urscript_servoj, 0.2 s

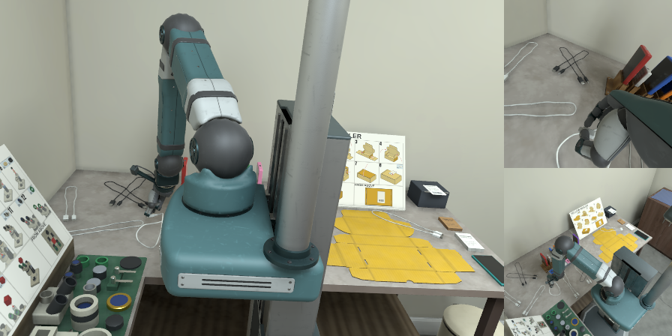R joints 69 53 119 -21 38, 263 -432 61, 34 16 -93, -16 -96 -22, 3, tips 18 32 108, 19 55 110, 6 45 63. Torso joints 767. Base. Camera 69 742 707, -9 -93 -37, -99 5 10
servoj([1.2010, 0.9323, 2.0772, -0.3742, 0.6691])
rq_move(248)
set_thumb([0.018, 0.032, 0.108])
set_index([0.019, 0.055, 0.110])
set_middle([0.006, 0.045, 0.063])
set_torso([0.767])
set_base([0.000, 0.000, 0.0000])

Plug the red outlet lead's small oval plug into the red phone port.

servoj([1.2113, 0.9074, 2.0656, -0.2619, 0.7967])
rq_move(255)
set_thumb([0.018, 0.042, 0.102])
set_index([0.021, 0.041, 0.102])
set_middle([0.006, 0.045, 0.064])
